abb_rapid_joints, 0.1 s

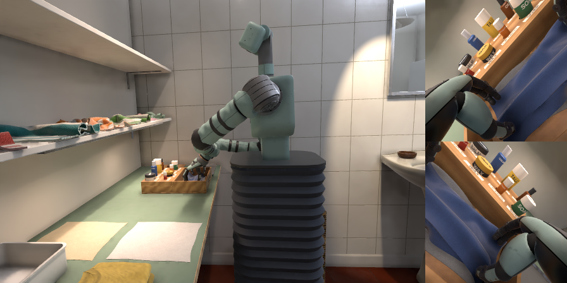R joints -8 26 3 111 45 -71 22, 388 -346 46, 5 0 -100, 100 5 5, 49, tips 13 8 104, 18 70 105, 3 71 105. L joints 63 -8 -89 68 51 -99 135, 381 -160 48, 5 1 -100, -100 -4 -5, 42, tips 13 -12 104, 18 -67 105, 4 -67 105. Torso joints 343. Base. Camera 77 1150 438, 14 -98 -14, -99 -14 -4
T_ROB_R: MoveAbsJ [-7.9,25.9,2.6,111.3,44.8,-71.4,22.0], vmax, fine, tool0;
T_ROB_R: g_MoveTo 49.4;
T_ROB_R: Set_thumb [12.7,8.4,104.3];
T_ROB_R: Set_index [17.9,70.2,105.4];
T_ROB_R: Set_middle [3.3,70.6,105.2];
T_ROB_L: MoveAbsJ [63.5,-8.1,-89.2,68.2,50.6,-99.3,134.5], vmax, fine, tool0;
T_ROB_L: g_MoveTo 42.2;
T_ROB_L: Set_thumb [12.8,-11.8,104.0];
T_ROB_L: Set_index [17.6,-66.7,105.4];
T_ROB_L: Set_middle [3.5,-66.5,105.0];
Set_torso [342.5];
Set_base [0.0,0.0,0.0];

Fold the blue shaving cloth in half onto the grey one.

T_ROB_R: MoveAbsJ [-7.4,25.8,2.5,111.4,44.7,-71.6,22.2], vmax, fine, tool0;
T_ROB_R: g_MoveTo 47.2;
T_ROB_R: Set_thumb [12.6,10.4,104.3];
T_ROB_R: Set_index [17.9,67.7,105.4];
T_ROB_R: Set_middle [3.2,67.7,105.1];
T_ROB_L: MoveAbsJ [63.9,-8.1,-88.8,67.4,50.7,-98.4,133.6], vmax, fine, tool0;
T_ROB_L: g_MoveTo 40.0;
T_ROB_L: Set_thumb [12.8,-14.6,104.0];
T_ROB_L: Set_index [17.6,-64.7,105.4];
T_ROB_L: Set_middle [3.5,-64.7,105.5];
Set_base [0.0,-0.1,0.0];
